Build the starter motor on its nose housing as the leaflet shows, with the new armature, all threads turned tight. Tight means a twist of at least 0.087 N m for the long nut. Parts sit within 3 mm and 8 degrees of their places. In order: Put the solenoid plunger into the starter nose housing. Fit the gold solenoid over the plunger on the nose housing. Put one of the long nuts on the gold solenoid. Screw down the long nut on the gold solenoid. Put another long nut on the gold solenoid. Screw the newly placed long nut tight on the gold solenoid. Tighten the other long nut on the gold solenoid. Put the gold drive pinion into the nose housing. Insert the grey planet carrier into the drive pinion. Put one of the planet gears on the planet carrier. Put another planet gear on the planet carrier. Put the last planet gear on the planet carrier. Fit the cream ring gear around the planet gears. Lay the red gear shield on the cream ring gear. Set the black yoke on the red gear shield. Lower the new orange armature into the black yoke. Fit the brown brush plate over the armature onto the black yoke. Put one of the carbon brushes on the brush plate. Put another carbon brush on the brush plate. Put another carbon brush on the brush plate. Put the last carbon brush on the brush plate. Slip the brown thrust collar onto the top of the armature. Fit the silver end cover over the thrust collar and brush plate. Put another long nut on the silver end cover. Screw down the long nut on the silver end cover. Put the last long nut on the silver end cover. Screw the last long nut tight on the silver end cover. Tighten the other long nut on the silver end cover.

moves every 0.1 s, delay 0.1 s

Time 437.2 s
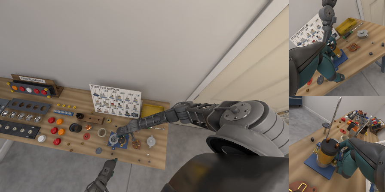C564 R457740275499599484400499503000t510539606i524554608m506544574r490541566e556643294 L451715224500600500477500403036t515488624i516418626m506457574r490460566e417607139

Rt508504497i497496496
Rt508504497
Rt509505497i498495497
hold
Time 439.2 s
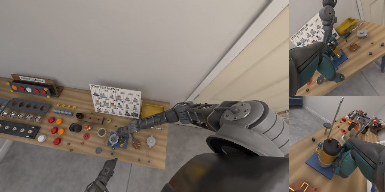C564 R458740274499599484400500503002t518535606i519558608m506544574r490541566e556643294 L452715224500600500477500403036t515488624i516418626m506457574r490460566e417607139

Rt500497500i500499500
Rt500501499i500498498m500500499
Rt500505498i500497497m500500497r500500497
Rt501506498i501495497
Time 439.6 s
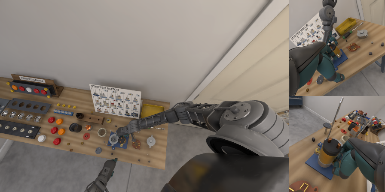C564 R457740274499599484400499503002t518534606i518557608m506544573r490541565e556643294 L452715224500600500477500403036t515488624i516418626m506457574r490460566e417607139

Rt501503498m500500497r500500497
Rt500502499i501496498m500500497r500500497
Ri500497499m500500497
Rm500500497r500500497
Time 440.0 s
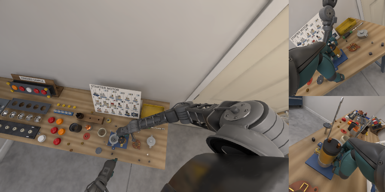C564 R457740274499599484400499503001t518534606i519557608m506544569r490541561e556643294 L452715224500600500477500403036t515488624i516418626m506457574r490460566e417607139

Rm500500497r500501498
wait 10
Rt501505498i501496498m500500501r500500501
Rt500499500i500503500m500500502r500500502
Rt500498500i501505500m500500503r500499503
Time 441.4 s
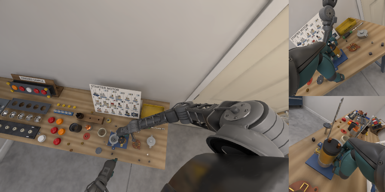C564 R457740274499599484400499503001t518535606i519557608m506544567r490542560e556643294 L452715224500600500477500403036t515488624i516418626m506457574r490460566e417607139

Rt497498500i503504500m500500503
Rt493499500i506501500m500500503r500500502
Rt491501500i508497500r500500502
Rt493502500i506496500
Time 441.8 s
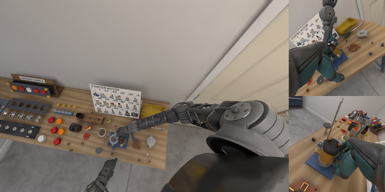C564 R457740274499599484400500503005t513533606i524561608m506544571r490541563e556643294 L452715224500600500477500403036t515488624i516418626m506457574r490460566e417607139

Rt498504499i502494499m500500501
Rt503507499i497492498r500500501
Rt506509498i495490496m500500501
Rt506506499i495492497m500500501r500500501
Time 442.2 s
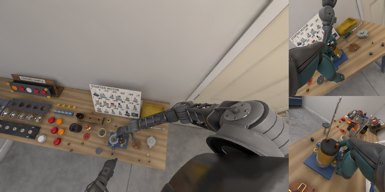C564 R457740275499599484400500504000t510538605i526554607m506544572r490541564e556643294 L452715224500600500477500403036t515488624i516418626m506457574r490460566e417607139

hold
Rt506503498
Rt507504497i497495496
Rt508504497m500500501
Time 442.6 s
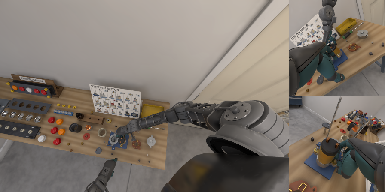C564 R457740275499599484400499503000t510538606i524554608m506544573r490541565e556643294 L451715224500600500477500403036t515488624i516418626m506457574r490460566e417607139

Rt508504497i497495497r500500501
Rt508505497
Rt508506497i498495497
Rt508507496
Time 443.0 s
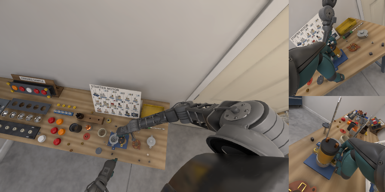C564 R457740275499599484400499503000t513536606i520555608m506544573r490541566e556642294 L452715224500600500477500403036t515488624i516418626m506457574r490460566e417607139

Rt505498499i498502500
Rt504498499i499505500
Rt503497499i499506500
Rt499498500i501504500
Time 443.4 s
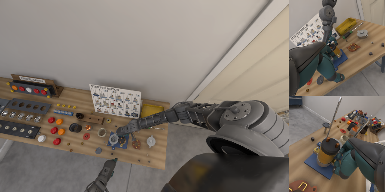C564 R457740274499599484400500503003t518534606i518559608m506544574r490541566e556643294 L452715224500600500477500403036t515488624i516418626m506457574r490460566e417607139

Rt494499500i505501500
Rt491501500i509498500
Rt491502500i509496500
Rt495503500i504495499
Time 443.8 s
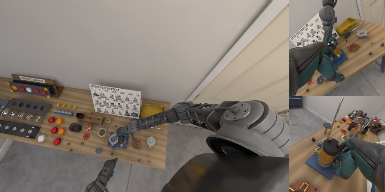C564 R457740274499599484400499503005t511533605i525561608m506544574r490541566e556643294 L452715224500600500477500403036t515488624i516418626m506457574r490460566e417607139

Rt501506499i499493498
Rt505508498i495490497
Rt506508498i494490496
Rt506505499i496494498
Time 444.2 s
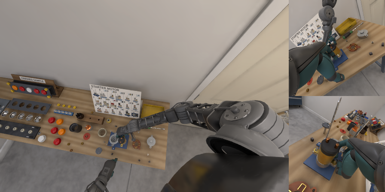C564 R457740275499599484400500504000t510539605i526553607m506544574r490541566e556643294 L452715224500600500477500403036t515488624i516418626m506457574r490460566e417607139

hold
Rt507503498i497496497
Rt508503498
Rt508504497i497495496
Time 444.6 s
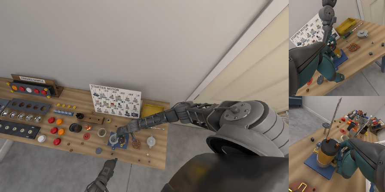C564 R457740275499599484400499503000t510538605i523554608m506544574r490541566e556643294 L451715224500600500477500403036t515488624i516418626m506457574r490460566e417607139

Rt508505497
Rt509505497i498495497
hold
hold
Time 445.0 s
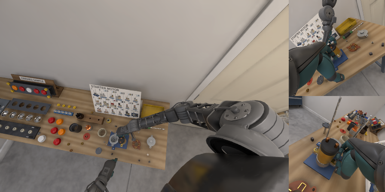C564 R457740275499599484400499503000t514536606i519555608m506544574r490541566e556642294 L452715224500600500477500403036t515488624i516418626m506457574r490460566e417607139

Rt504498500i499504501
Rt504497499i499506500
Rt502497499i500506500
Rt497499500i504503500
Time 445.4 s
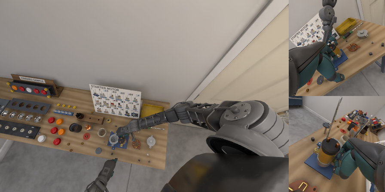C564 R457740274499599483400500503004t519533606i518560608m506544574r490541566e556643294 L452715224500600500477500403036t515488624i516418626m506457574r490460566e417607139

Rt491500500i507499500
Rt490501500i509496500
Rt493502500i506496500
Rt499504500i501494499
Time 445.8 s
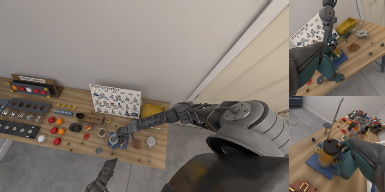C564 R457740275499599484400499503004t510533605i527560608m506544574r490541566e556643294 L451715224500600500477500403036t515488624i516418626m506457574r490460566e417607139

Rt504508499i496491497
Rt505509498i494489496
Rt506506498i496493497
hold
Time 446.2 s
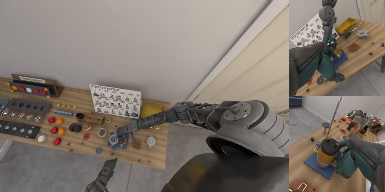C564 R457740275499599484400499504000t509538606i525553607m506544574r490541566e556643294 L452715224500600500477500403036t515488624i516418626m506457574r490460566e417607139

Rt507504498i497496497
hold
Rt508504497i496496497
Rt509505497
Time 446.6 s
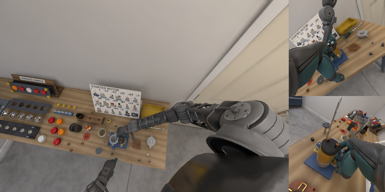C564 R457740275499599484400499503000t510538606i523555608m506544574r490541566e556643294 L452715224500600500477500403036t515488624i516418626m506457574r490460566e417607139

hold
Rt508506496i499495497
Rt507507496
Rt505498499i499502500
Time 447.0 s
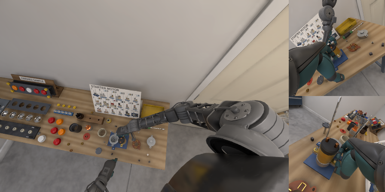C564 R457740275499599484400499503000t515536606i519556608m506544574r490541566e556642294 L452715224500600500477500403036t515488624i516418626m506457574r490460566e417607139

Rt503497499i499505500
Rt502497500i499506501
Rt498498500i502503500
Rt493500500i506500500
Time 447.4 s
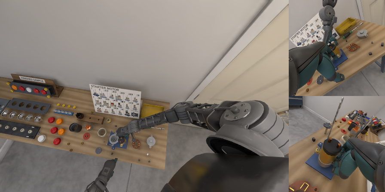C564 R457740274499599484400499503005t519533606i518561608m506544574r490541566e556643294 L452715224500600500477500403036t515488624i516418626m506457574r490460566e417607139

Rt490501500i509497500
Rt491502500i508497500
Rt496503500i503495499
Rt502506499i497492498
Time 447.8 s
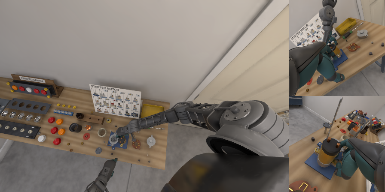C564 R457740275499599484400499503003t508534606i528560608m506544574r490541566e556643294 L451715224500600500477500403036t515488624i516418626m506457574r490460566e417607139

Rt506509498i495490497
Rt507507498i495492497
hold
hold
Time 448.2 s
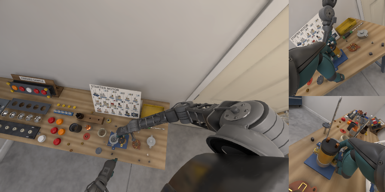C564 R457740275499599484400499504000t510538606i524554608m506544574r490541566e556643294 L452715224500600500477500403036t515488624i516418626m506457574r490460566e417607139

Rt507504498
Rt508504497i497495496
Rt509504497
Rt509505497i497495497
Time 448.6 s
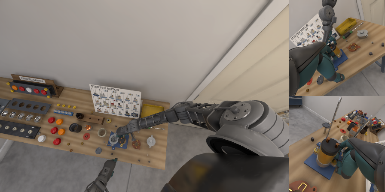C564 R457740275499599484400499503000t511537606i522555608m506544574r490541566e556643294 L451715224500600500477500403036t515488624i516418626m506457574r490460566e417607139

hold
Rt507507496
Rt504499499i499502500
Rt503498499i499504500
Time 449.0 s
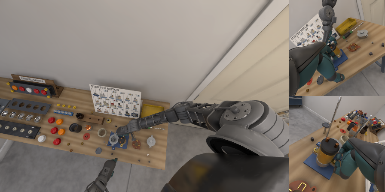C564 R457740275499599484400499503000t516535606i519556608m506544574r490541566e556642294 L452715224500600500477500403036t515488624i516418626m506457574r490460566e417607139

Rt502497499i499506500
Rt500498500i501504500
Rt495499500i504502500
Rt491501500i508498500
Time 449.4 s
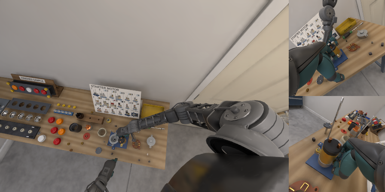C564 R457740274499599484400499503006t518532606i519562608m506544574r490541566e556643294 L452715224500600500477500403036t515488624i516418626m506457574r490460566e417607139

Rt490502500i509496500
Rt494503500i505496500
Rt500505500i500493499
Rt505508498i495491497
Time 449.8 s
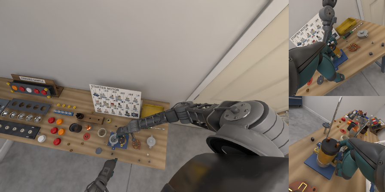C564 R457740275499599484400499504002t508535606i528559609m506544574r490541566e556643294 L451715224500600500477500403036t515488624i516418626m506457574r490460566e417607139

Rt506509498i494490496
Rt506505498i496494497
hold
Rt507503498i498495497
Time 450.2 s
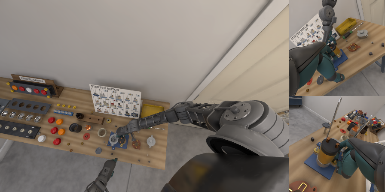C564 R457740275499599484400499503000t509539605i524554608m506544574r490541566e556643294 L451715224500600500477500403036t515488624i516418626m506457574r490460566e417607139

Rt508504498i498495497
Ri497495497
Rt509504497i497495497
Ri497495497
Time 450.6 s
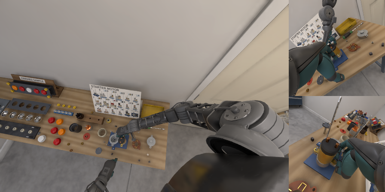C564 R457740275499599484400499503000t511538606i522555608m506544574r490541566e556642294 L452715224500600500477500403036t515488624i516418626m506457574r490460566e417607139

Rt509506497
hold
Rt504498499i499503500
Rt503497499i499506500
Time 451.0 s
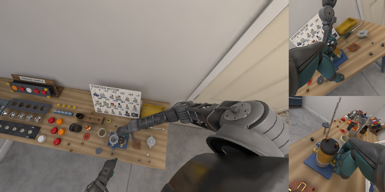C564 R457740275499599484400499503000t516535607i519556608m506544574r490541566e556642294 L452715224500600500477500403036t515488624i516418626m506457574r490460566e417607139

hold
Rt498499500i503503500
Rt493500500i507500500
Rt490501500i509497500
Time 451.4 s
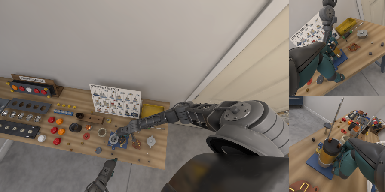C564 R457740274499599484400499503005t517533606i520561608m506544574r490541566e556643294 L452715224500600500477500403036t515488624i516418626m506457574r490460566e417607139

Rt492502500i507496500
Rt497503500i502494499
Rt503507499i497492498
Rt506509498i494490496
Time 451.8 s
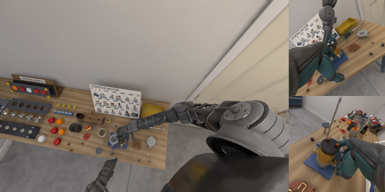C564 R457740275499599484400499504000t508535606i528558608m506544574r490541566e556643294 L451715224500600500477500403036t515488624i516418626m506457574r490460566e417607139

Rt506506499
Rt506504499
Ri497495497
Rt507504498
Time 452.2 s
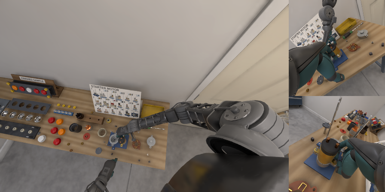C564 R457740275499599484400499503000t510539606i524554608m506544574r490541566e556643294 L452715224500600500477500403036t515488624i516418626m506457574r490460566e417607139

Rt508504497i497495497
Rt508504497i497495497
Rt509505497
hold
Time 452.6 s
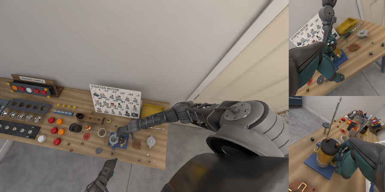C564 R457740275499599484400499503000t512537606i520555608m506544574r490541566e556642294 L452715224500600500477500403036t515488624i516418626m506457574r490460566e417607139

Rt508506496i500495497
Rt505498499i499502500
Ri499505500
Rt503497499i499506500
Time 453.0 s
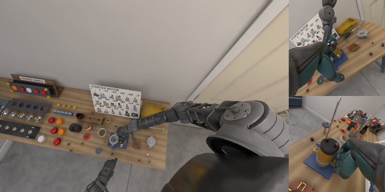C564 R457740275499599484400499503001t517534606i519557608m506544574r490541566e556643294 L452715224500600500477500403036t515488624i516418626m506457574r490460566e417607139

Rt499498500i501504500
Rt494499500i505501500
Rt490501500i508498500
Rt491502500i508496500
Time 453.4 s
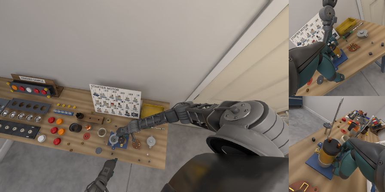C564 R457740274499599484400499503005t515532605i522562608m506544574r490541566e556643294 L452715224500600500477500403036t515488624i516418626m506457574r490460566e417607139

Rt495503500i504495499
Rt501506499i499493498
Rt505508498i495490497
Rt506508498i495490497
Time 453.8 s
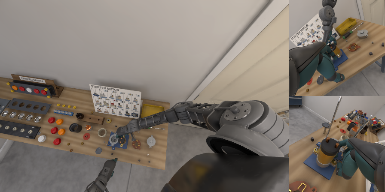C564 R457740275499599484400499504000t509537605i527556607m506544574r490541566e556643294 L451715224500600500477500403036t515488624i516418626m506457574r490460566e417607139

Rt506505499i497495498
hold
Rt507503498i497496497
Rt508503498i497496497
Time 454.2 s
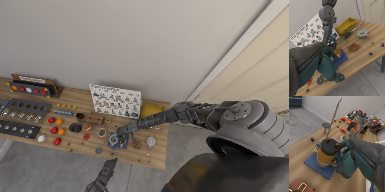C564 R457740275499599484400499503000t510539605i524554608m506544574r490541566e556643294 L452715224500600500477500403036t515488624i516418626m506457574r490460566e417607139

Ri496496497
Rt509504497
Ri498495497
Rt508506497
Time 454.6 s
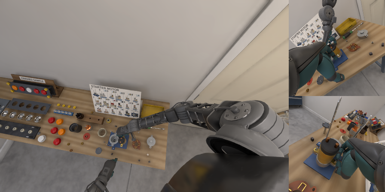C564 R457740275499599484400499503000t513536606i520555608m506544574r490541566e556642294 L452715224500600500477500403036t515488624i516418626m506457574r490460566e417607139

Rt507507496
Rt505498499i499504500
Rt504497499i498506500
Ri499506500
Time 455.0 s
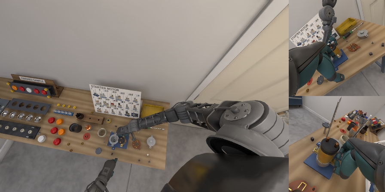C564 R457740274499599483400500503003t518534605i518559608m506544574r490541566e556643294 L452715224500600500477500403036t515488624i516418626m506457574r490460566e417607139

Rt496498500i503503500
Rt492500500i508499500
Rt489502500i509496500
Ri506495500
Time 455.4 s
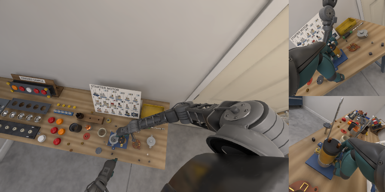C564 R457740274499599484400499503004t511533605i526561608m506544574r490541566e556643294 L452715224500600500477500403036t515488624i516418626m506457574r490460566e417607139

Rt499504500i501494499
Rt504507499i496491497
Rt506509498i494490496
Rt506506499
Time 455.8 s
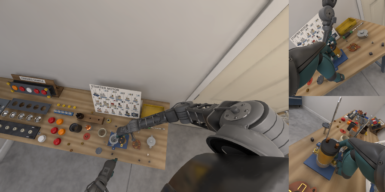C564 R457740275499599484400499504000t509538605i525554607m506544574r490541566e556643294 L452715224500600500477500403036t515488624i516418626m506457574r490460566e417607139

Ri497495498
Rt507504498
Ri497495497
Rt508504497
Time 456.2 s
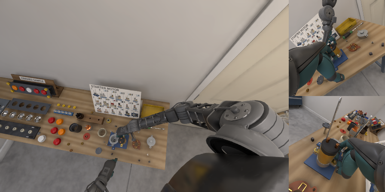C564 R457740275499599484400499503000t510538606i523554608m506544574r490541566e556643294 L451715224500600500477500403036t515488624i516418626m506457574r490460566e417607139

Rt508505497
Rt509505497i498495497
hold
Rt508506496
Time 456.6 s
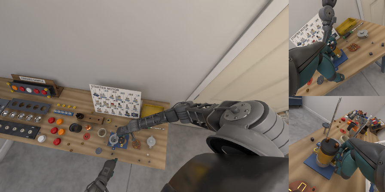C564 R457740275499599484400499503000t514536607i519555608m506544574r490541566e556642294 L452715224500600500477500403036t515488624i516418626m506457574r490460566e417607139

Rt505499499i499503500
Rt504497499i499506500
Ri499506500
Rt499498500i502503500
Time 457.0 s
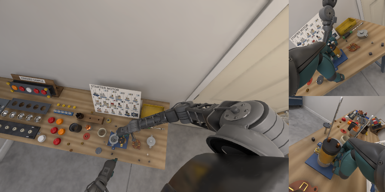C564 R457740274499599483400499503004t519533606i518561608m506544574r490541566e556643294 L452715224500600500477500403036t515488624i516418626m506457574r490460566e417607139

Rt493500500i506500500
Rt490501500i509497500
Rt491502500i508496500
Rt496503500i503495499
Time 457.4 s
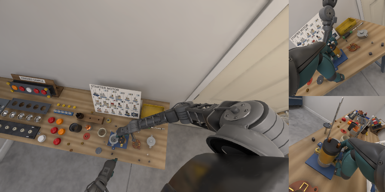C564 R457740275499599484400499503004t509533606i528560609m506544574r490541566e556643294 L451715224500600500477500403036t515488624i516418626m506457574r490460566e417607139

Rt502506499i497492498
Rt505509498i494490496
Rt506507499
hold
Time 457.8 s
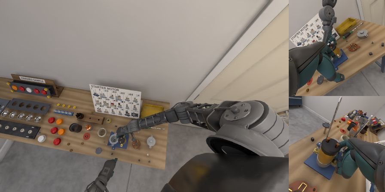C564 R457740275499599484400499504000t509539605i525554607m506544574r490541566e556643294 L452715224500600500477500403036t515488624i516418626m506457574r490460566e417607139

Rt507504498
Ri497495497
Rt508503497i496495497
Rt508504497
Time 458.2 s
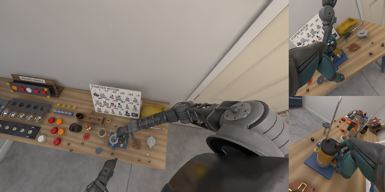C564 R457740275499599484400499503000t510538606i523555608m506544574r490541566e556643294 L452715224500600500477500403036t515488624i516418626m506457574r490460566e417607139

Rt509505497
Ri499495497
Rt508507496i499495497
Rt505499499i498502500
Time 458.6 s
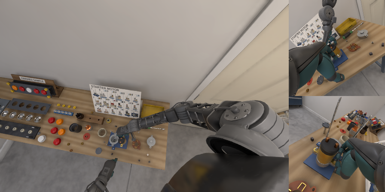C564 R457740275499599484400499503000t515536607i519556608m506544574r490541566e556642294 L452715224500600500477500403036t515488624i516418626m506457574r490460566e417607139

Rt505498499i499504500
Rt503497499i499506500
Rt500498500i500504500
Rt495499500i504502500
